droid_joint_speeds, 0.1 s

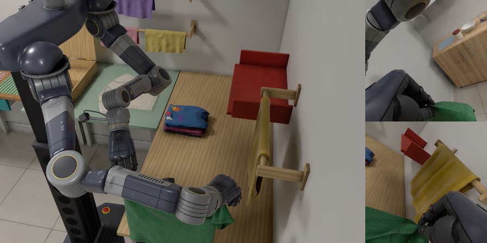R joints 54 75 -79 45 124 -75 -83, 595 -337 1189, 13 25 -96, 42 86 28, 0, tips 16 43 125, 22 55 126, 3 51 125, -13 47 121, -28 49 109. L joints -23 51 -67 91 23 -61 31, 284 -300 1188, 9 -26 -96, -33 91 -27, 0, tips 14 -38 125, 21 -50 126, 2 -48 126, -13 -47 121, -27 -49 109. Torso joints 827. Base. Camera 591 -945 1982, -13 75 -64, 99 17 0

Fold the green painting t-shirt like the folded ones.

[0.00, 0.02, -0.01, -0.01, 0.02, -0.01, 0.00, 1.00, 0.000, 0.000, 0.000, 0.000, 0.000, 0.000, 0.000, 0.000, 0.000, 0.000, 0.000, 0.000, 0.000, 0.000, 0.000, -0.01, 0.03, 0.00, 0.00, 0.02, -0.01, 0.01, 1.00, 0.000, 0.000, 0.000, 0.000, 0.000, 0.000, 0.000, 0.000, 0.000, 0.000, 0.000, 0.000, 0.000, 0.000, 0.000, -0.078, 0.000, 0.000, 0.00]
